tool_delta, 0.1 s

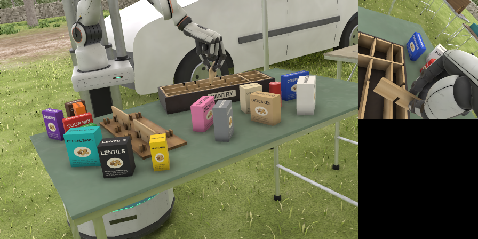R 96 332 1483, 5 100 0, 96 -4 -26, 0, tips 21 55 176, 34 76 178, 9 78 177, -14 60 79, -31 60 72. Base. Camera 491, -4 34 94, 99 12 0

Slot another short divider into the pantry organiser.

R537518504498501477499t502520493i497489496m499493497r500500500l501500500
